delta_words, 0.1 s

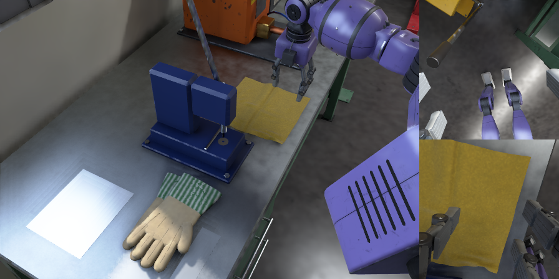R 224 686 857, 2 100 4, 87 1 -50, 72. L -198 564 -61, 0 100 0, -28 0 96, 128. Camera 788, -1 73 68, 100 1 0

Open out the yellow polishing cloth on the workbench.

R right 12 down 35 near 32 tipnear 2 tipleft 1 close 26 L right 0
